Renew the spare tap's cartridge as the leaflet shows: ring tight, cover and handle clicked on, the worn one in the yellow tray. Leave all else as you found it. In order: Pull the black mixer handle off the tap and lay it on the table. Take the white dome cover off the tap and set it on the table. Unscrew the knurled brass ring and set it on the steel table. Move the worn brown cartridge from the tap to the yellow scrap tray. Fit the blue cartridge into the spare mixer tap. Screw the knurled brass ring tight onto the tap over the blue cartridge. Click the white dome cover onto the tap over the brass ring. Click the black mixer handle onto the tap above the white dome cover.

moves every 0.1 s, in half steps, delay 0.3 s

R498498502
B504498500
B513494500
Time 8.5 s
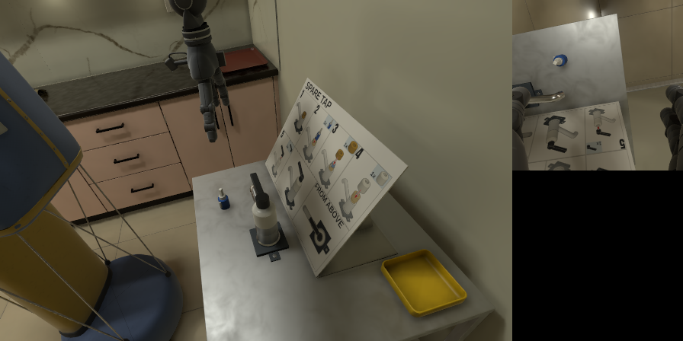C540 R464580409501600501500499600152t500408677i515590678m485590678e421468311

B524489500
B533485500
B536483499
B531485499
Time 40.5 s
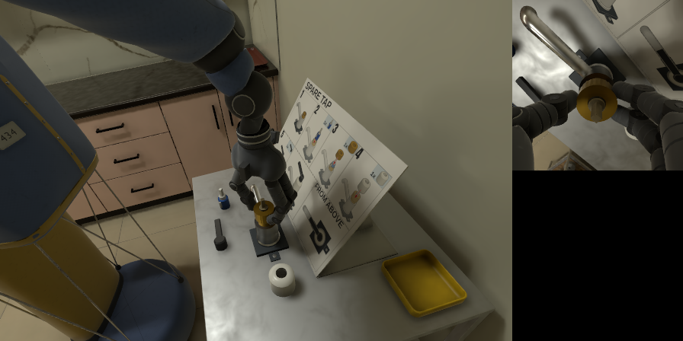C540 R492610353500600500585500447037t500467676i515526678m485526678e429463285

R496500502500540500500t500497500i500503500m500503500e522572444
R498498502500578500500t500497500i500503500m500503500e526590434
R498500500498596500500t500499500
R498498502498602500500t500502500i500503500m500503500
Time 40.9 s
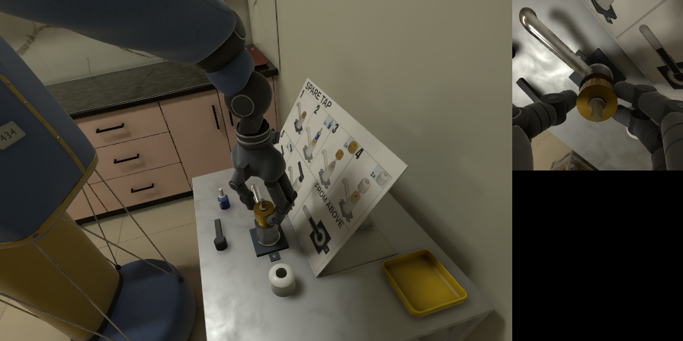C540 R492610353500600500582500443041t500465677i515528679m485528678e430467281

R496496506498600500500t500502500i500504500m500504500
R496498504498600500500m500503500
R498498502498598498500e507526489
R500498500500598498500
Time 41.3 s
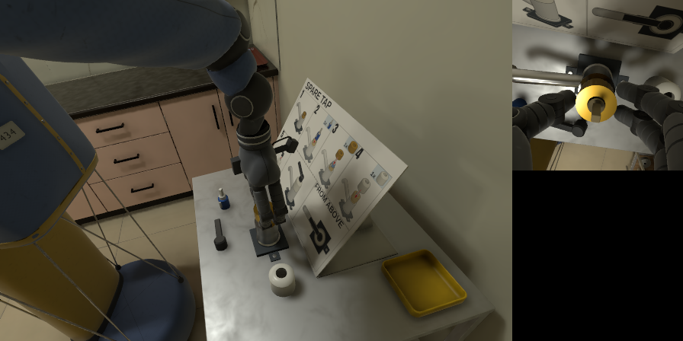C540 R492610353500600500526500403045t500464677i515531679m485532679e433480271

R498496502500598500500i500500499
R498498502498594500500e507524491
R498500502498594500500e506512500
R498496502498594500500e502504500
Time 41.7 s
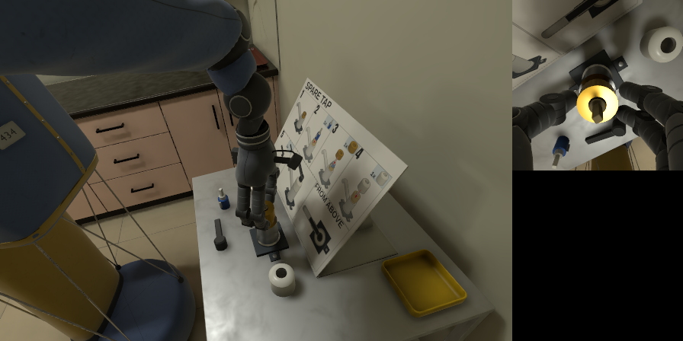C540 R492610353500600501455501411047t500465677i515534679m485534679e434486268

R496496502500596500500
R496496502500598498500e503520490
R498498500498600500500
R498498504498600500500
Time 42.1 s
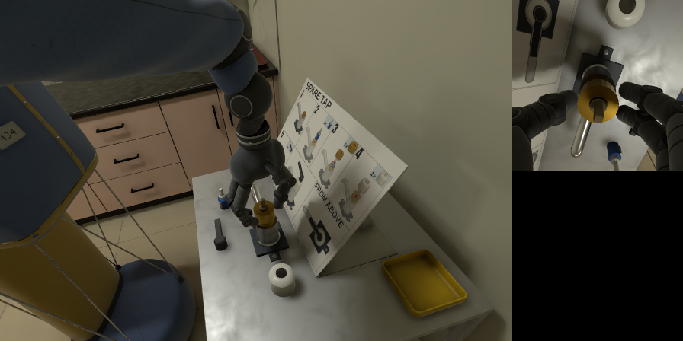C540 R492610353500600500408500460047t500465677i515534678m485534679e435488267

R498500504498598500500e508524493
R498496502500598500500
R498496502500600500500e503522490
R498498502498600500500
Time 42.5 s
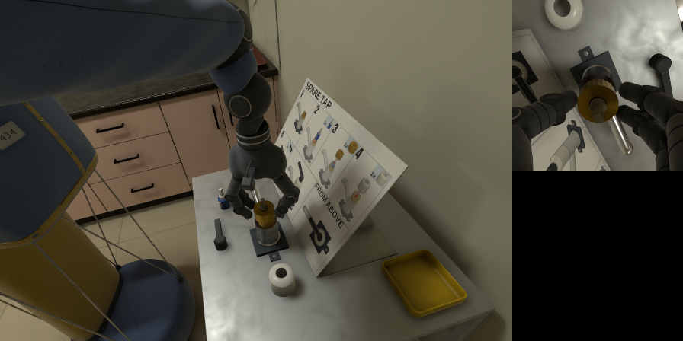C540 R492610353500600500405500532047t500465677i515534678m485534679e436493265

R498498502498600500500
R498498502498600500500e506520496
R498498500498600500500
R498496502498600500500
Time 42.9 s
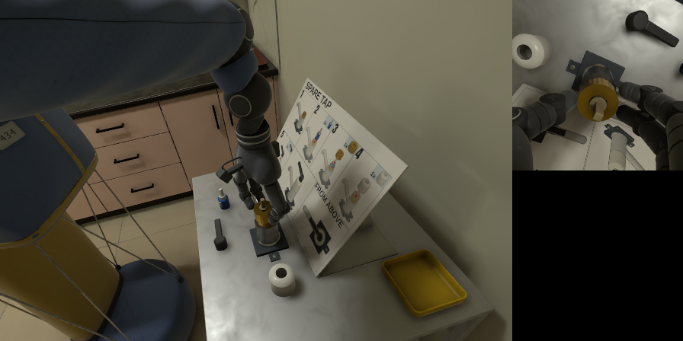C540 R492610353500600500451500587047t500465677i515534678m485534679e437497264

R498496502500600498500e501520490
R498498502500598498500
R498496502500596500500e502510498
R498498502498594500500e501488508
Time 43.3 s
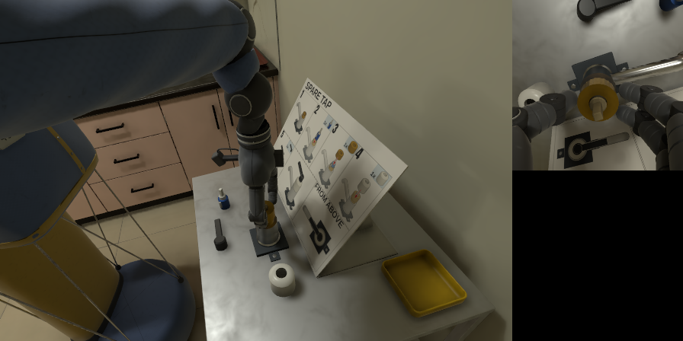C540 R492610353500600500523500597047t500465677i515534678m485534679e438501263

R498496502498592500500e498486506
R496496504500596500500
R496498502500596500500e501520490
R498500500500566500500
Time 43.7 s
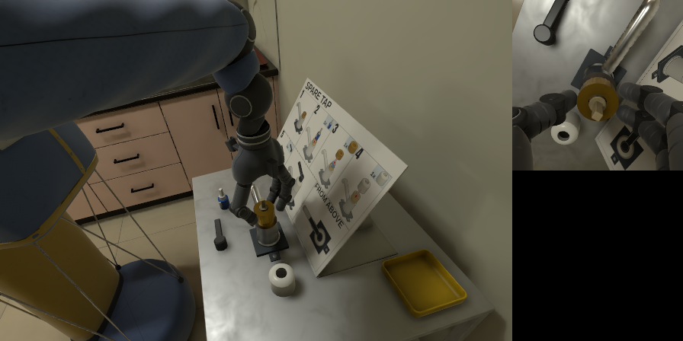C540 R492610353500600499580500560047t500465677i515534678m485534679e438501263

R498498502500528500500
hold
hold
R498496502t500503500i500498500m500496499
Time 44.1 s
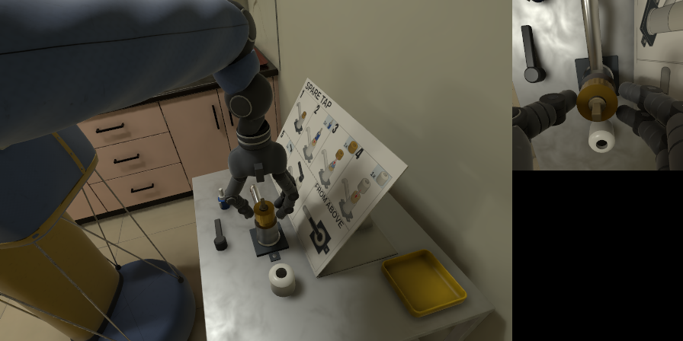C540 R492611353499600500600501508047t500465677i515534678m485534679e438502262

Rt500505500i500496500m500494499
Rt500505500m500494500
Rt500499500i500496500m500495500
Ri500496500m500496500
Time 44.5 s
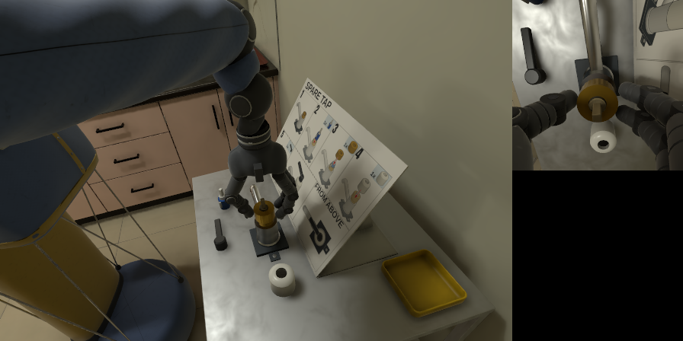C540 R492610353499600500600501507044t500466677i515533678m485532678e438502262

Rt500499500i500496501m500501500
Ri500496501m500501500
Rt500503500i500499500m500498500
Rt500509498i500495498m500492498
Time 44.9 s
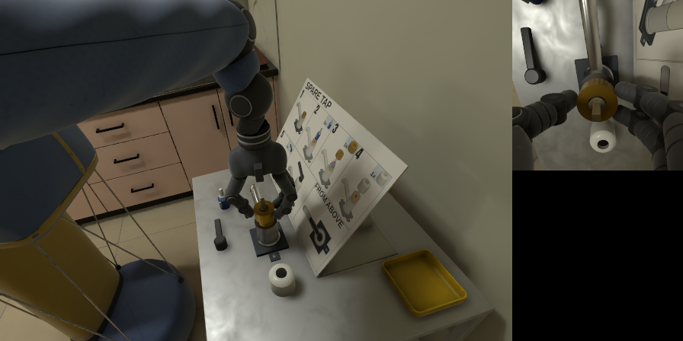C540 R492610353499600500600501508041t500465677i515529678m485528678e438502262

Rt500512497i500493497m500490498
R498498502498498500500t500512496i500491497m500491497
R498496502500468498500t500512496i500491497m500491497
R498496502500428498500e498490502
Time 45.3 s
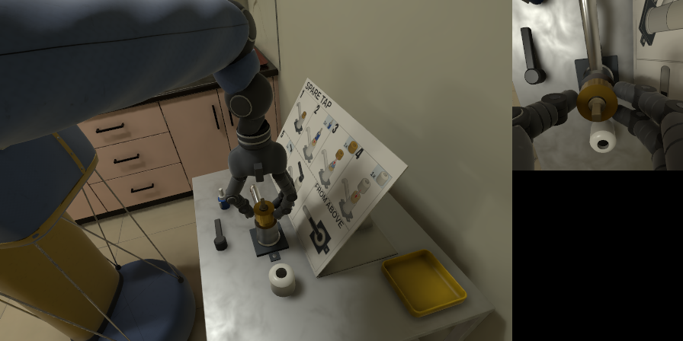C540 R492610353499600500600501508038t500467677i515528678m485527678e438502262

R498496502500406500500t500513496i500491497m500490497
R498496502500400500500t500514496i500489497m500489497e496484504
R498496502502400500500t500517495i500487496m500487496
R498494500500400500500e496484504
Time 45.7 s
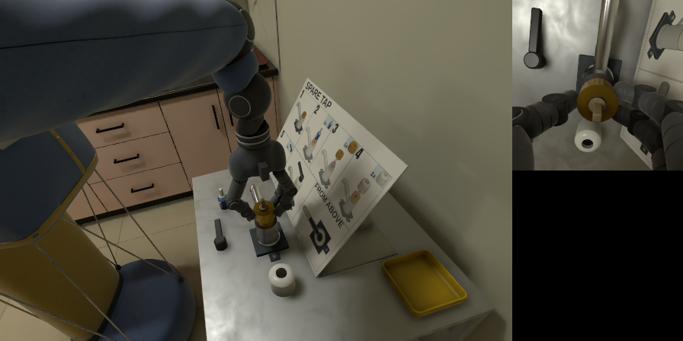C540 R492610353500600500591500541037t500468676i515527678m485527678e438501262

R498496500500402500500
R498496502500402500500e496482506
R498494502500400500500
R498496502500400500500e497482508
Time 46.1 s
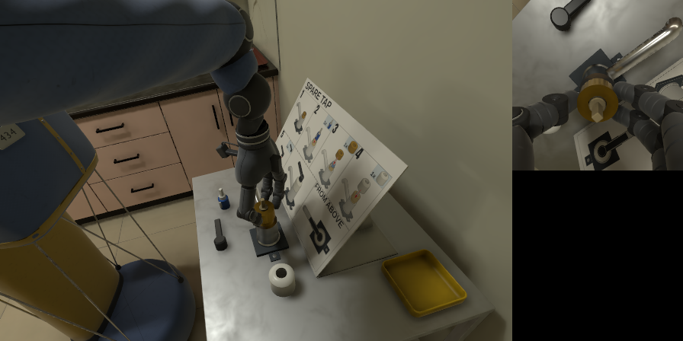C540 R492610353500600500540500591036t500468676i515527678m485527678e437498263

R498496502500400500500
R498494502500400500500e496482506
R498494502502402500500
R498496500502402500500e495480508
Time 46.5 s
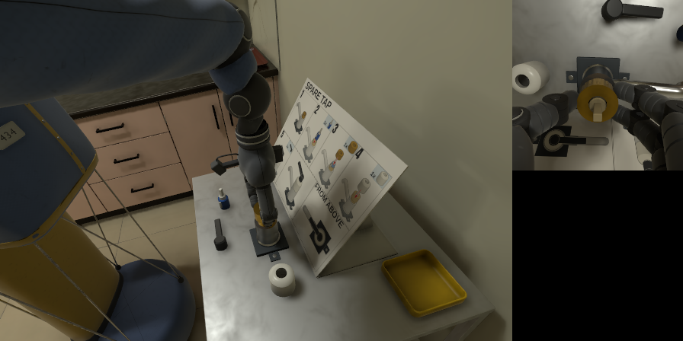C540 R492610353500600500469500595036t500468676i515527678m485527678e436493265

R498494500500400500500
R498494502500400500500
R500494502500400500500e497482510
R498494500500400500500
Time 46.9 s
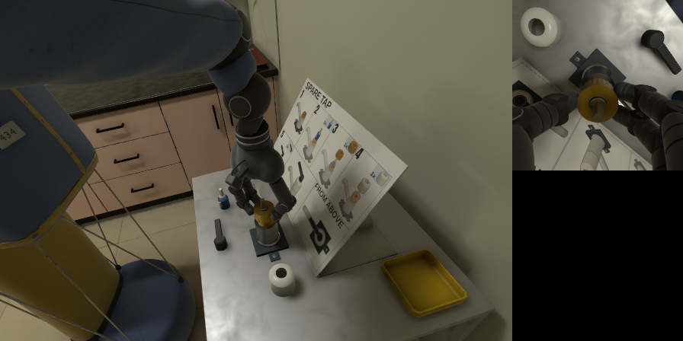C540 R492610353500600501414500550036t500468676i515527678m485527678e435489266

R498494502500402500500e495478514
R498494502500400502500
R498494502500400500500e495476514
R498494500502400500500
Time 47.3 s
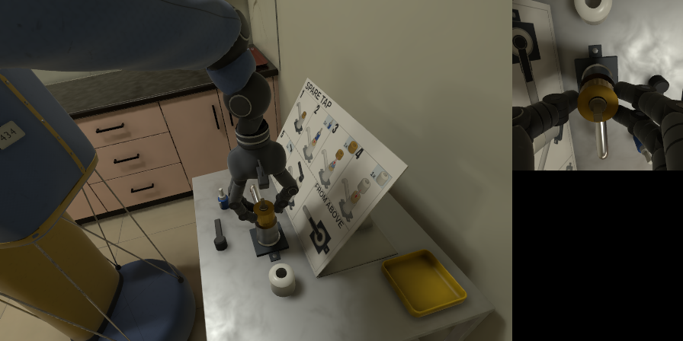C540 R492610353500600500402500480036t500468676i515527678m485527678e434484269

R498494500502400500500
R498494500500402500500e497478518
R498494502500402500500
R498494502500400500500e495474522
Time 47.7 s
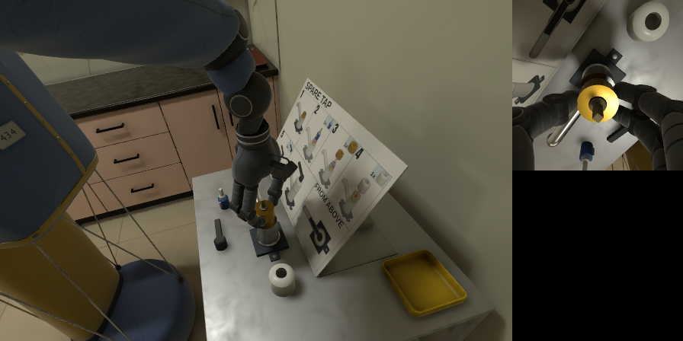C540 R492610353500600501442500419036t500468676i515527678m485527678e433479272

R500494500500400500500
R498494500500402500500
R498494502502400500500e493476520
R498494502502400500500
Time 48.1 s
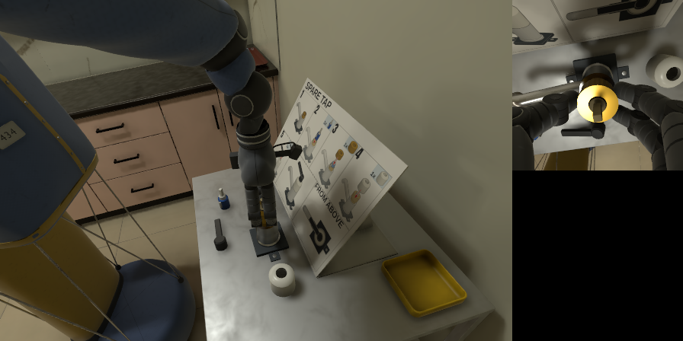C540 R492610353500600500510500401036t500468676i515527678m485527678e431473276

R498492500500406500500
R498492500500442500500
R498492502500478500500
hold
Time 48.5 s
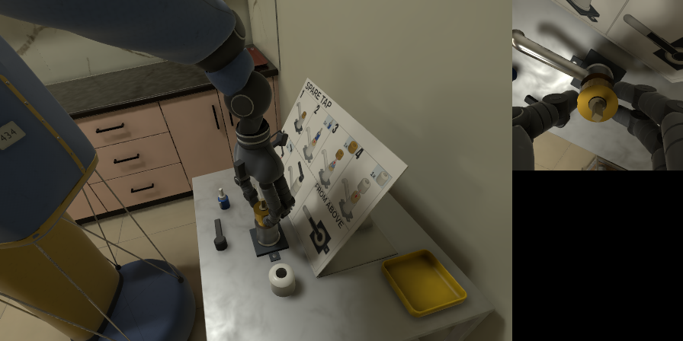C540 R492610353500600500574500433036t500468676i515527678m485527678e430468280

hold
R498494502t500512497i500490497m500490498
Rt500504499i500496499m500497499e507516489
R498496502t500499500i500501500m500501500
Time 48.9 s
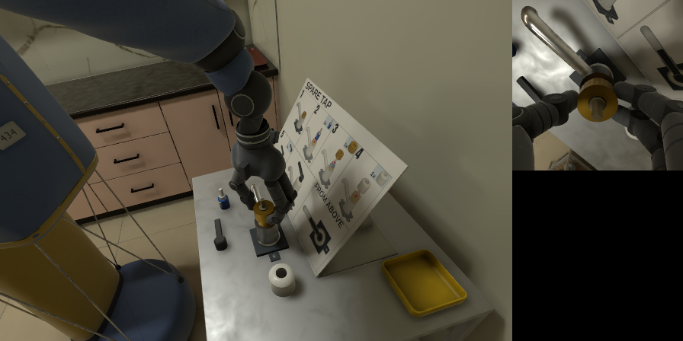C540 R492610353500600500585500447036t500468676i515527678m485527678e429466282

R498498502500508500500t500498500i500502500m500502500
R498498502500542500500t500497500i500503500m500503500
R498498502498578500500i500503500m500503500
R498498502498596500500
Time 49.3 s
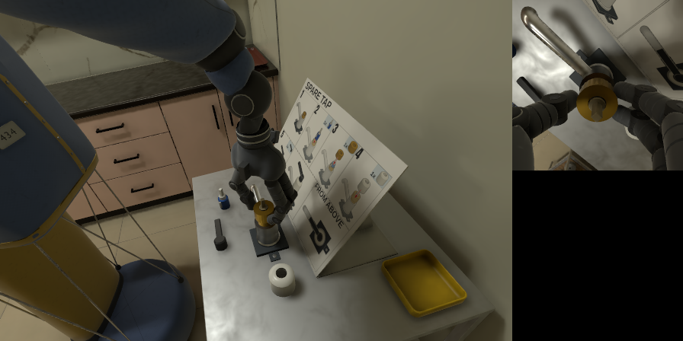C540 R492610353500600500584500446039t500466677i515528678m485528678e430467280

R498498502498598500500i500503500m500503500e509528481
R498498502500598500500t500501500
R498498502498598498500i500502500m500502500
R498496502498600498500e509528483
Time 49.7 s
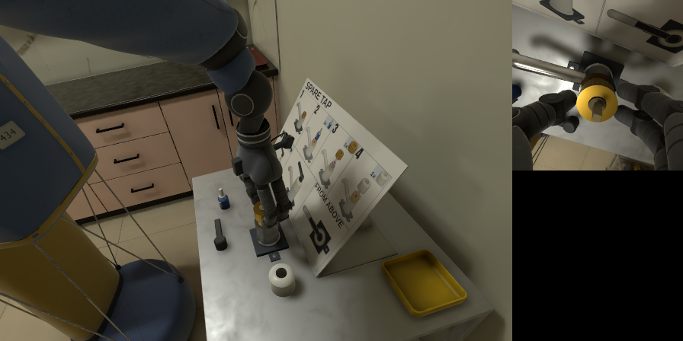C540 R492610353500600500543500410045t500464677i515531678m485531678e431472277

R498498502498600500500
R498498502500600500500
R498498502500598500500e507528484
R496498502498600500500
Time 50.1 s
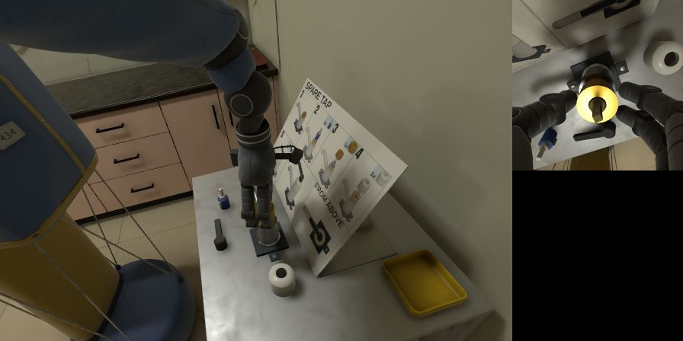C540 R492610353500600500471500404046t500465677i515533678m485533678e432477273

R498496502498598500500
R498498502498598498500e507526488
R498498502498600500500
R496496504500598500500e505524490
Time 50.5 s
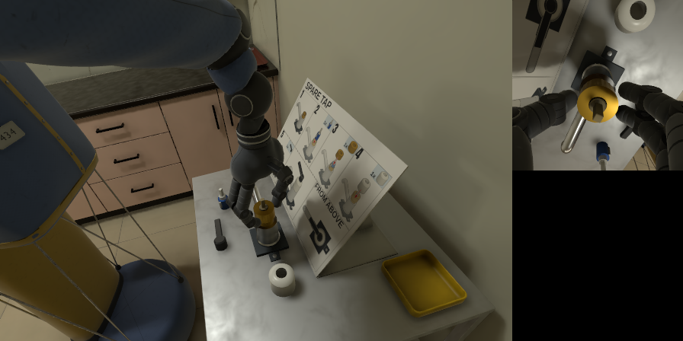C540 R492610353500600500415500448046t500465677i515533678m485533678e434482270

R496498502498598500500
R498498502498600500500
R498496502498600500500e505524490
R498496502500598498500
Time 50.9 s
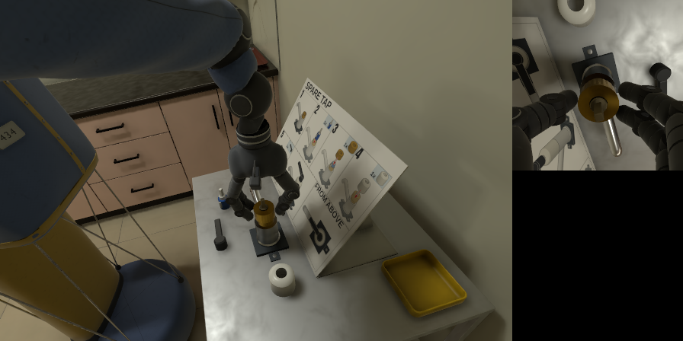C540 R492610353500600500402500518046t500465677i515533678m485533678e435487267

R498498502498598498500e505522492
R498498502498600500500
R498498504500600500500e505522492
R498498502500600500500
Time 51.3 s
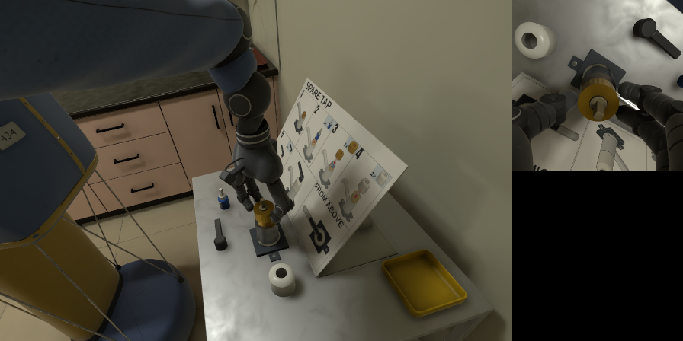C540 R492610353501600500438500579046t500465677i515533678m485533678e435492265

R498496502498600500500e506520494
R498498502498600500500
R498498502500598500500e504520494
R498498500500574500500
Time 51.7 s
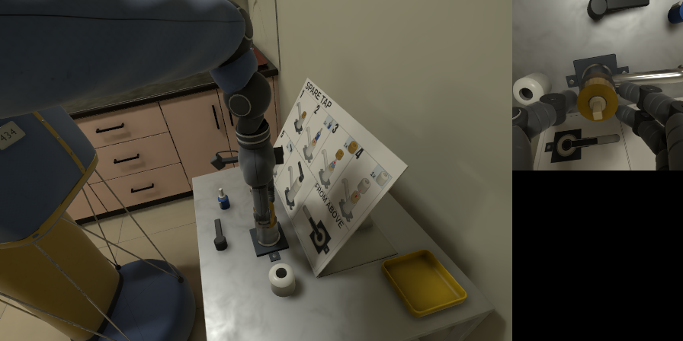C540 R492610353500600500507500600046t500465677i515533678m485533678e437496264

R498494502500534500500
R496496502
hold
Rt500501500i500499500m500499500
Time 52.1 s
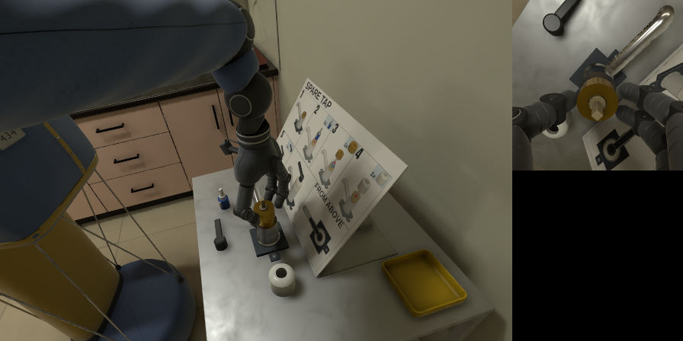C540 R492610353500600500563500578046t500465677i515533678m485533678e437499263

Rt500505500i500495500m500494500
hold
Rt500501500i500495500m500494500
Ri500495500m500499500
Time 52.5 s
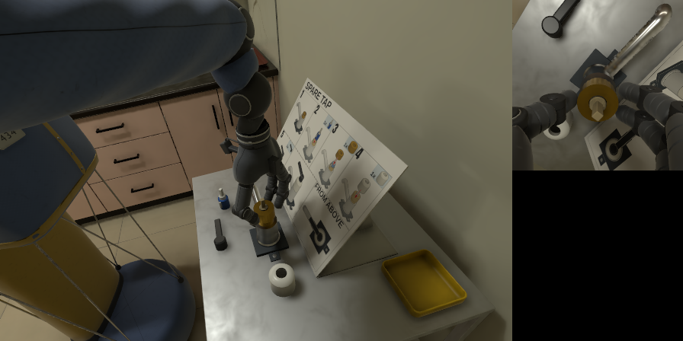C540 R492610353500600500563500578045t500465677i515533678m485533678e437499263

Rt500505499i500497499m500496499
Rt500513496i500493497m500492497
Rt500518494i500490496m500488496
Rt500514496i500492498m500491497
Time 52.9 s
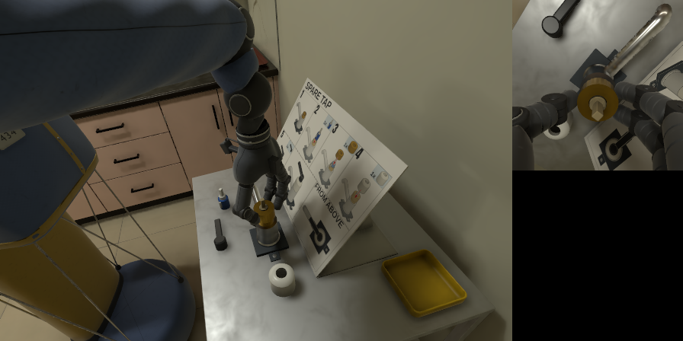C540 R492610353500600500563500578040t500466677i515529678m485529679e437499263

R498496504500476500500i500491498m500491497
R498496504500436500500t500514496m500490497
R498496504500410500500t500515496i500490497m500489497e498486504
R498494502500402500500t500517495i500489497m500488497
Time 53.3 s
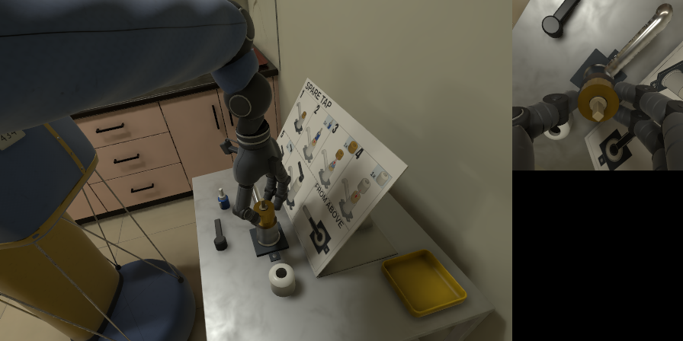C540 R492610353500600500561500579037t500469676i515528678m485528678e437499263

R498494502500402500500t500518494i500487496m500487496e496482504
R498496502502402500500
R498494502502400500500e494482504
R498494502500400500500
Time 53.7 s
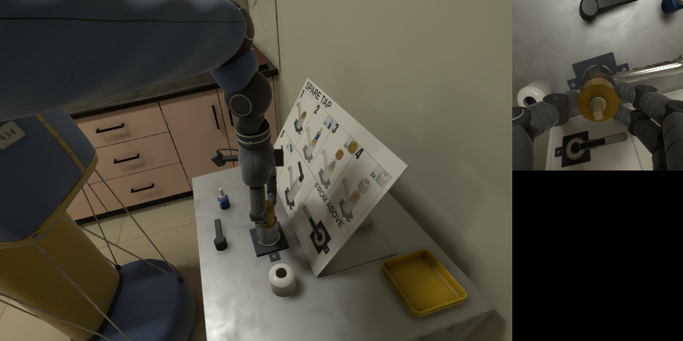C540 R492610353500600500502500600036t500469676i515528678m485528678e437497264

R496494502500400500500
R496494502502402500500e494482506
R496494502502402500500
R496494500500402500500
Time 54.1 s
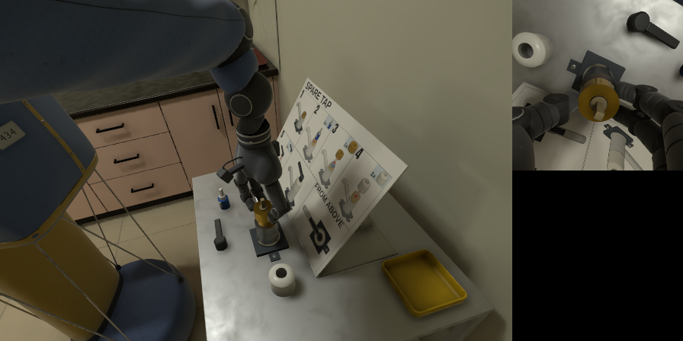C540 R492610353500600500434500575036t500469676i515528678m485528678e436492265

R498494500500400500500e495480508
R498494500500402500500
R496494500502402500500e495480508
R498492500502402500500
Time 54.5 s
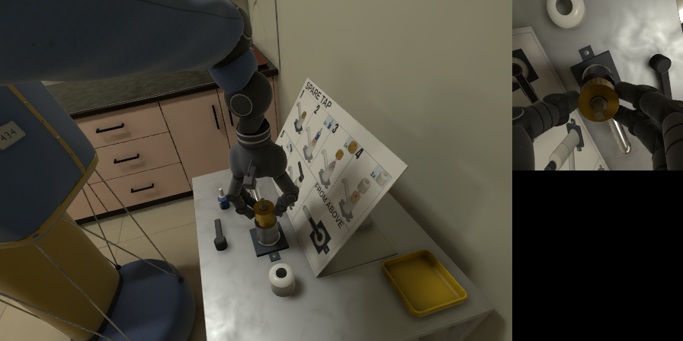C540 R492610353500600500401500513036t500469676i515528678m485528678e435488267

R498492500500400500500
R498490500500408500500e495478512
R498492500500440500500e497484508
Re498496502
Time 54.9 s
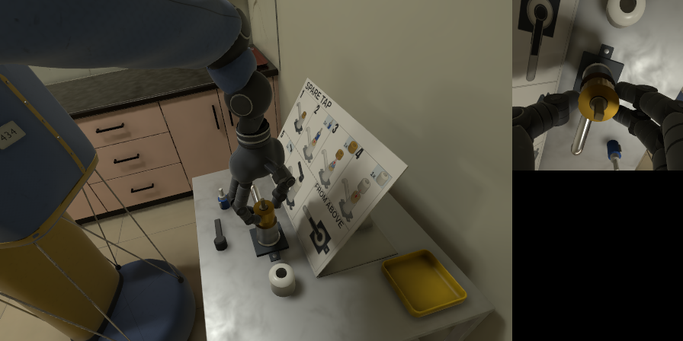C540 R492610353500600501417500445036t500469676i515528678m485528678e434483269

hold
hold
hold
R498480502
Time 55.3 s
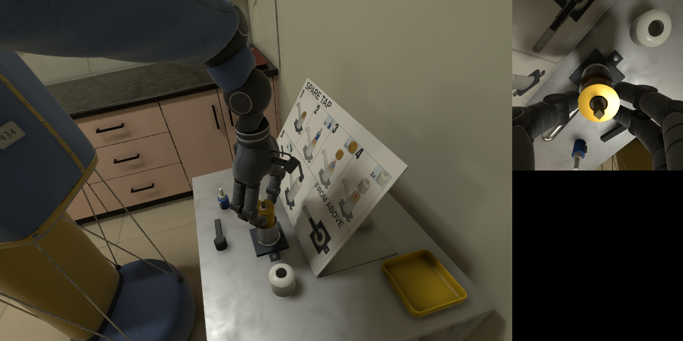C540 R492609353500600500442500419036t500469676i515528678m485528678e433480271

R498460502
R498448502500504500500
R496444500500510500500
R490438495500520500500
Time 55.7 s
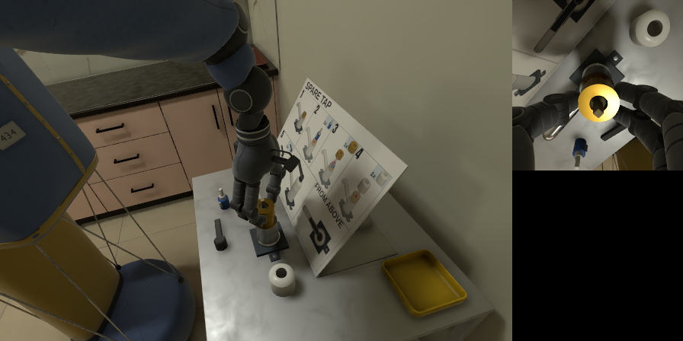C540 R492607353500600500441500419036t500469676i515528678m485528678e432479271

R481436483498530500500e470476478
R464468464498536500500e467494460
R449508449500538500500e466516440
R442532440500538500500
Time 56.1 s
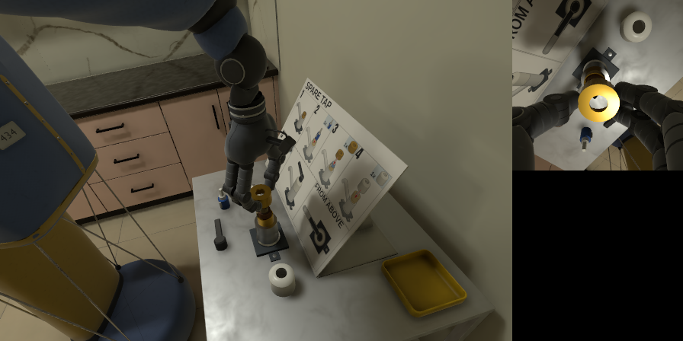C540 R491595351500600501433500426036t500469676i515528678m485528678e428475269

R442536442500536500500
R445546450498536502500
R453554457498536502500
R468568472498536500500e498546464
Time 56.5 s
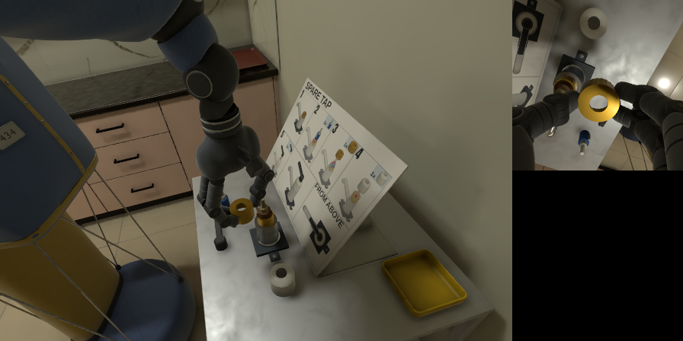C540 R480597340501600501415501447036t500469676i515528678m485528678e420476258

R479578485500536500500e513550479
R490584495500536500500e523554490
R496582498500534500500
R496570502500524500500e525564490
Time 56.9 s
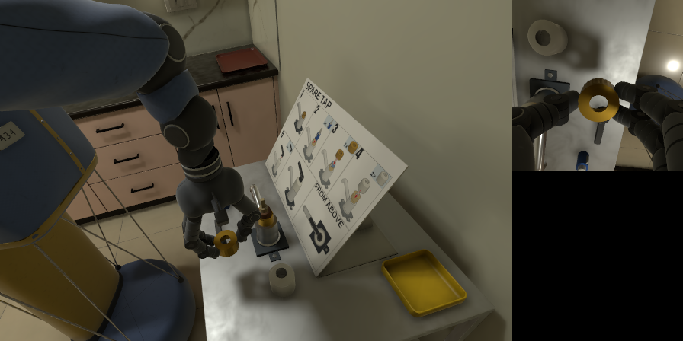C540 R472611332500600500404500472036t500469676i515528678m485528678e417484247

R496554502500512500500e521568487
R496538502e513554487
R498528502
R498512502
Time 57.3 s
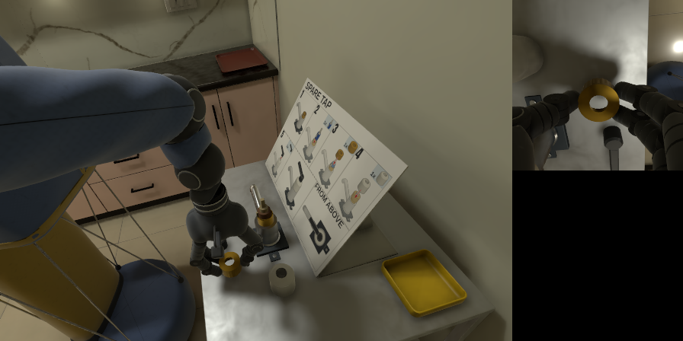C540 R472628331500600500400500492036t500469676i515528678m485528678e422496246

R498502502
hold
hold
Rt500509498i500493498m500493498
